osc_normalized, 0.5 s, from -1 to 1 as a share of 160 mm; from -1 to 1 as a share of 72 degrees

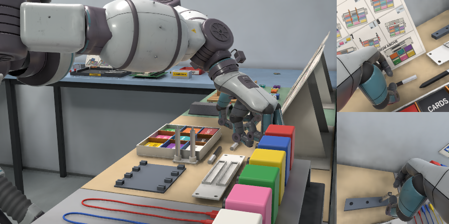R 897 -206 97, 3 -2 -100, 86 -51 3, 12, tips 24 35 133, 26 82 135, 9 54 92. L 791 129 42, -1 -13 -99, -100 5 1, 9, tips 24 -37 134, 26 -79 135, 8 -54 93. Base. Camera 1042 -1148 406, -33 91 -23, 94 34 -2

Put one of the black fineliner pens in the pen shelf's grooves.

[0.005, 0.014, -0.189, 0.000, 0.000, 0.000, 0.81, -0.001, 0.011, 0.000, -0.001, -0.007, -0.001, 0.000, 0.000, 0.000, 0.004, -0.004, -0.259, -0.006, 0.004, 0.000, 0.85, 0.000, 0.000, 0.000, 0.000, 0.000, 0.000, 0.000, 0.000, 0.000, 0.000, 0.000, 0.000]
